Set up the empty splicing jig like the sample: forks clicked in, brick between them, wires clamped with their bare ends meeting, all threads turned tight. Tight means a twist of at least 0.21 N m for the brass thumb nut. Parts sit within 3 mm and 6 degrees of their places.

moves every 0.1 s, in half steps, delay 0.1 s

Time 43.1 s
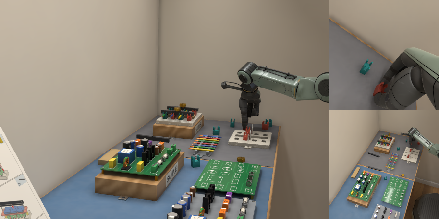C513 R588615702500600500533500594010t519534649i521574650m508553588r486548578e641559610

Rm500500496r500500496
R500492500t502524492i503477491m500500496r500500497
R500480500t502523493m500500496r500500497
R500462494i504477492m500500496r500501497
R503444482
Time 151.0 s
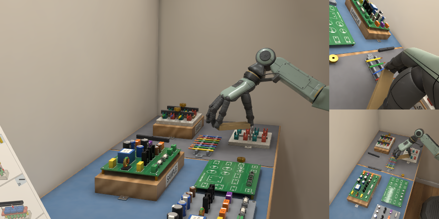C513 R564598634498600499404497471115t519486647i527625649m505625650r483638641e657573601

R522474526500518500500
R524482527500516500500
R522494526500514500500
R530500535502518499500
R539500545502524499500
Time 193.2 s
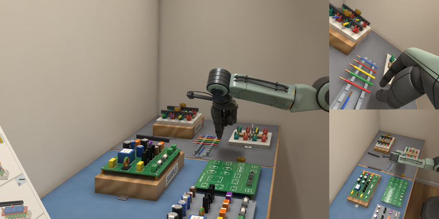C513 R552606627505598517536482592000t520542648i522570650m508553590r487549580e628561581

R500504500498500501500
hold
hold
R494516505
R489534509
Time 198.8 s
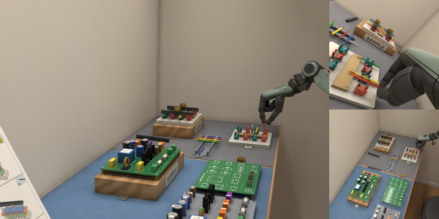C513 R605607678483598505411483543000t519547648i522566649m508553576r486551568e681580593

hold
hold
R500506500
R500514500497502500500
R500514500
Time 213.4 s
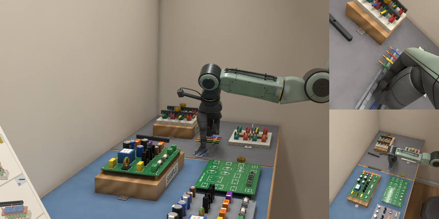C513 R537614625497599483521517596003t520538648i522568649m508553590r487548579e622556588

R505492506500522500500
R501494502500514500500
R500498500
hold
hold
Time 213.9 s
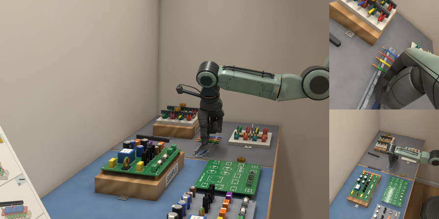C513 R538613626494599484533517593005t520539649i521573650m508553590r487548579e620554590

R496498490
R494496478
R490494464
R485494452
R483498446
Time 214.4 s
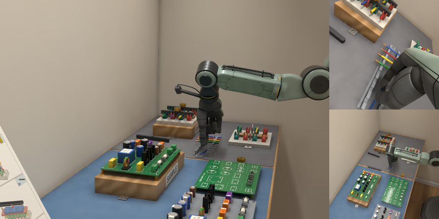C513 R536612619494599484532517593005t520539649i521573650m508553590r487548579e619553586

R484504451
R487508464
R492510475
R497510487
R500510497
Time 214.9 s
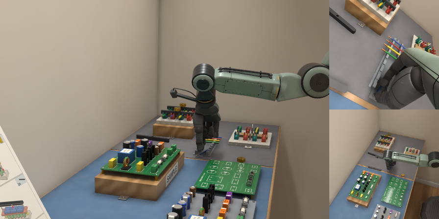C513 R533614610495599484532517593005t520539649i521573650m508553590r487548579e616551582

R500508500
hold
R503502500
R506502500
R507502499
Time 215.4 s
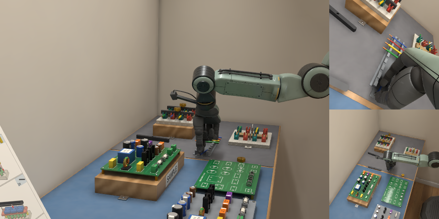C513 R534615610494599484532517593005t520539649i521573650m508553590r487548579e617551582

R506502498i499502500
R506502498i499502501
R506502498
hold
Ri499503501
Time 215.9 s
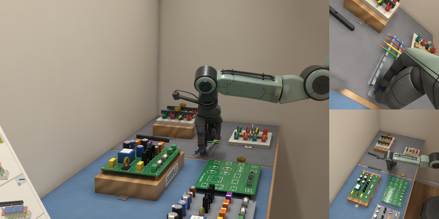C513 R535615609494599484532517593005t520539649i521572650m508553590r487548579e618553582

hold
Ri499504500
hold
Ri499505500
hold
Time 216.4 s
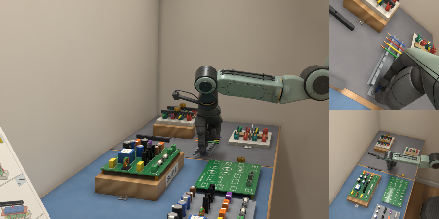C513 R535615609494599484532517593005t520539649i521573649m508553590r487548579e618553582

R503502500i499504501
R502502496
R499502493
R498502491i499503501
R496504490i499502501
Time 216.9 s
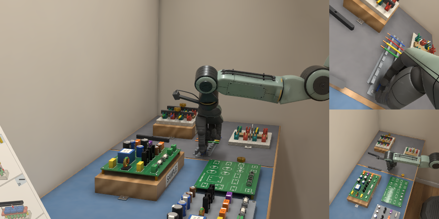C513 R535615608494599484532517593006t520539649i521575650m508553590r487548579e618553581

R494504487
R494504484i500501501
R493504482
R493506482i500499500
R493506482
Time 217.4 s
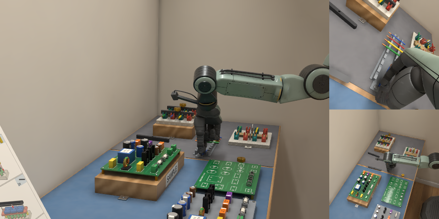C513 R534614605494599484532517593007t520539649i521576651m508553590r487548579e617552580

R494506484
R494504487i500499500
R494504487
R495502491
Ri500501500
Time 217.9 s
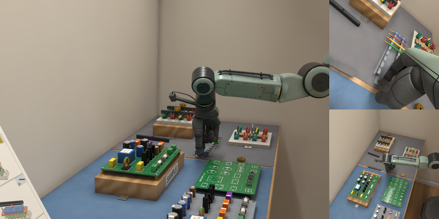C513 R532615601495599484532517593005t520539649i521573651m508553590r487548579e615550578

R499500498
R500496500
R500486500
R501478502
R501472502
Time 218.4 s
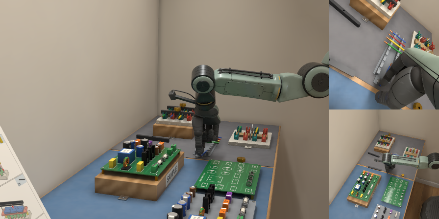C513 R532613601494599484532517593006t519539649i521574650m508553590r487548579e615550578

R500472500
R498482501
hold
R500500500
hold
R501502502
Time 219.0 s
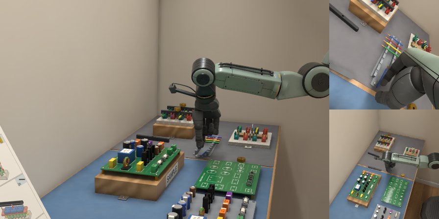C513 R532608601494599484532517593006t519539649i521574651m508553590r487548579e615550578

R505508512
R510514523
R512516532
R513518534
R511518525
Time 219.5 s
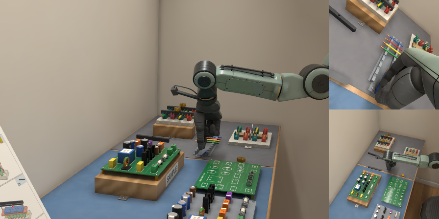C513 R534612608495598484532517593006t519539649i521574651m508553590r487548579e618552581

R506516513
R501514504
R500512500
R499506498
R498502494
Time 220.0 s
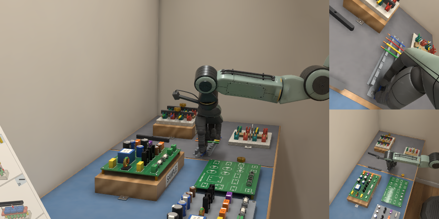C513 R535615609494599484532517593005t519539649i521573650m508553590r487548579e618553582

R495502488
R494502484
R493502482
R493502482
R493502482i500501500
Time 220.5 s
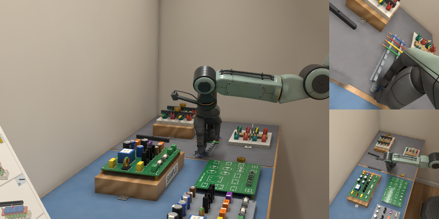C513 R533615606494599484532517593006t519539649i521574650m508553590r487548579e617551580

R493502482
R493502482
R493500485
R494498490
R496498493i500497499
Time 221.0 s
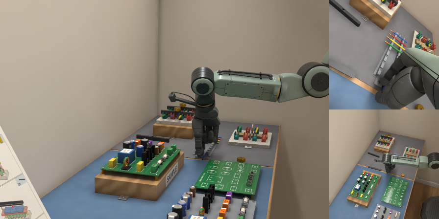C513 R532615602495599484533517593008t519539649i520578651m508553590r487548579e615550579

R496496495i501495499
R497492500i501495499
R501484502i500499500
R503476503
R501464502
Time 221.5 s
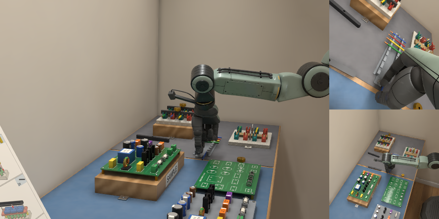C513 R532612601494599484532517593005t519539649i521573650m508553590r487548579e615550578

R500458500
R499472498
hold
hold
hold
Ri500501500
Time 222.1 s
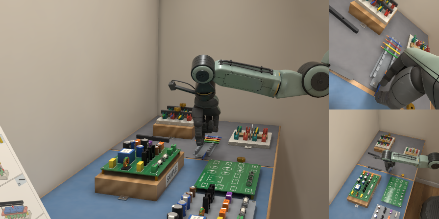C513 R532606601494599484532517593005t519539649i521573650m508553590r487548579e615550578

Rt500495501i499508501
Rt499479503i498525503
Rt499461502i498539501
Rt501457498i500540497
Rt501467496i501528495
hold
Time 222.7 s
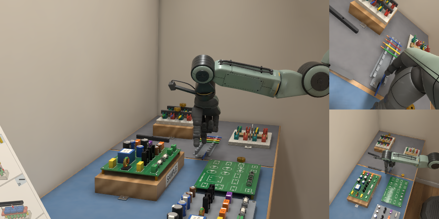C513 R532606601494599484532517593073t520494649i520619650m508553590r487548579e615549578

hold
hold
hold
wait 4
R500496500500498500500t500508501i500490502
R500492500500494500500t500511501i500487502
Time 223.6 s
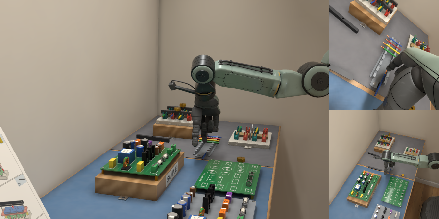C513 R532605601495599484532517593080t520488648i520623649m508553590r487548579e615550578

R501492502502484499500t500513501i500485501
R504496502503474500500t500512500i500488500
R506498500503474500500t499511500i499489499
R506500500503476500500t500510499i500489493
R503500500503478500500t500510494i500489487
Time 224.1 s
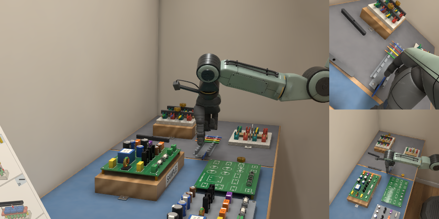C513 R533604601498599485514515598053t519506649i520603649m508553590r487548579e619553578

R503502500503480500500t501512486i502490483
R502502499503476500500t502511483i502491487
R503506500504468499500i502491493
R503506500506464500500t501506492i501490498
R503508500504464502500t500507497i501490500
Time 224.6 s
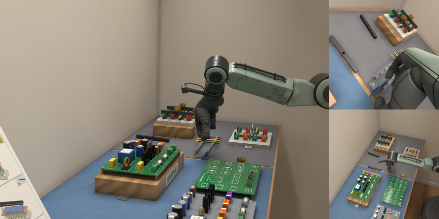C513 R533605602502599488489512599028t522522631i522586631m508553590r487548579e624558578

R502508499504464502500t500510498i501490500
R502508499504464502500i501495500
R502508499504464502500t501506500i501495500
R500506500503464503500t500506500
R500506500503464503500t500502500i500499500
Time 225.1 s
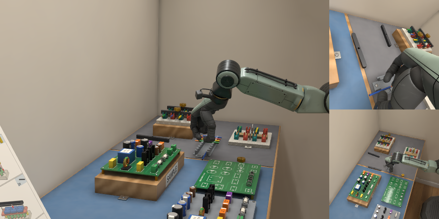C513 R534607602504600493452508587010t522534629i524574631m508553590r487548579e634565578

R502508499503464503500t500500499i500497499m500500499r500500499
R502508499503464503500i499500500m499500500r500500501
R503508500503464503500t500503500
R500506500504464505500t500504500i500501500r500500501
R500508500502464506500t500504500
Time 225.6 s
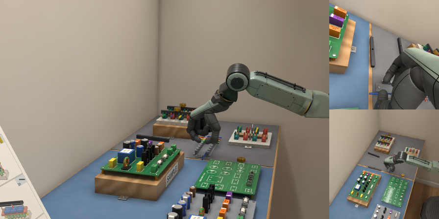C513 R534610602503600498424504565007t522537629i524573631m508553590r487548580e642570580

R500506500501464504500t500500499i500498499r500500499
R503508500501466504500t501502498i501496498m500500497r500501497
R500510500501474504500t500501500i500501500m501500500r500500499
R501514502501484502500t500501500i500499500m501500500
R502510499500492500500t500499501i499502501m500500502r500500502
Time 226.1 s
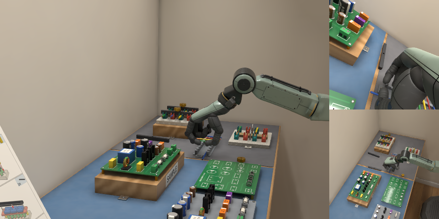C513 R534612602500600501409500542004t522539628i524572630m508552589r487548579e647572582

Rt500501501r500500501
hold
hold
R500520500
R498540501
R500548500
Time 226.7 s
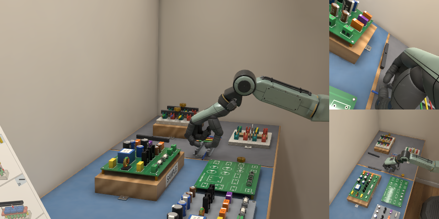C513 R534614602500600500409500541004t522540629i524573630m508552590r487548580e647572582

R500542500
R500524500
R500506500
hold
hold
Rt500503500i500497500
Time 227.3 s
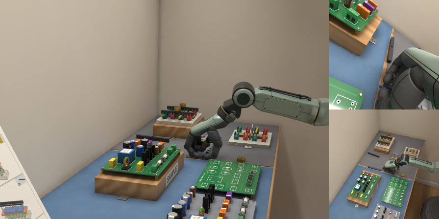C513 R534623602500600500409500541004t522540629i524573630m508552590r487548580e648573582

Rt500505500i501496500
Ri501495500
Rt500504500i501495500
Rt500503500i500495500
Rt500503500i500495500
Rt500504500i500496500
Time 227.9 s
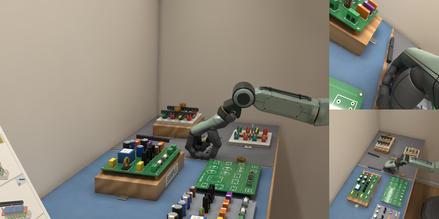C513 R534623602500600500409500541000t522546629i525566631m508552590r487548580e648573582

Rt500500499i500499500
Rt500502498i500498498m500500499r500500499
Rt501503497i501495496m500499496r500500496
Rt501505497
Rm500500496r500500496
